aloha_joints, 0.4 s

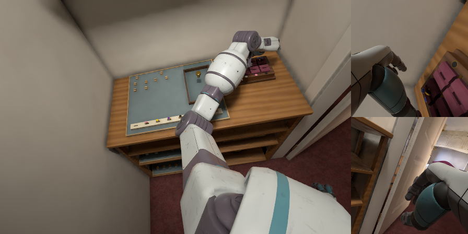R joints 1 28 -43 109 -72 -47 104, 428 -70 623, 56 13 -82, 83 -17 53, 30, tips 21 33 154, 30 83 155, 6 83 154. L joints 57 32 -17 77 55 -52 -65, 928 362 904, 56 21 -80, -52 84 -14, 85, tips 22 14 152, 22 -129 153, 9 -54 93. Torso joints 493. Base. Camera 61 249 1604, 38 40 -83, 51 -84 -18
[0.997, 0.553, -0.290, 1.339, 0.954, -0.903, -1.136, 0.72, 0.022, 0.014, 0.152, 0.022, -0.129, 0.153, 0.009, -0.054, 0.093, 0.016, 0.481, -0.756, 1.907, -1.251, -0.816, 1.806, 0.25, 0.021, 0.033, 0.154, 0.030, 0.083, 0.155, 0.006, 0.083, 0.154, 0.493, 0.000, 0.000, 0.000]

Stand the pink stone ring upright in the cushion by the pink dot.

[0.839, 0.610, -0.176, 1.544, 0.844, -0.928, -0.893, 0.56, 0.021, 0.002, 0.153, 0.021, -0.111, 0.154, 0.008, -0.054, 0.092, 0.015, 0.480, -0.756, 1.904, -1.252, -0.815, 1.809, 0.25, 0.021, 0.033, 0.154, 0.030, 0.083, 0.155, 0.006, 0.083, 0.154, 0.494, 0.000, 0.000, 0.000]
